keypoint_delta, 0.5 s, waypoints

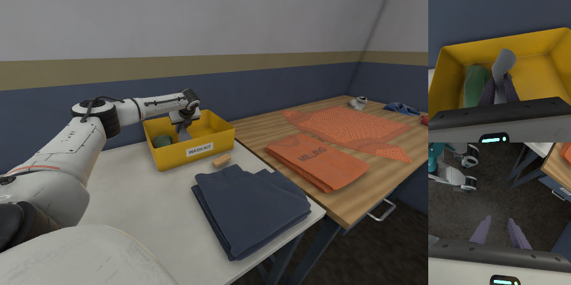R 434 234 -99, 3 98 18, 68 -15 72, 50. L -170 371 735, -31 77 56, 88 0 48, 22. Base. Head 43 31. Camera 456, 0 52 85, 100 0 0

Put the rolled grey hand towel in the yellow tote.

R501500501498499497498501498 L500507507498505493506505497 B500500500 E499500
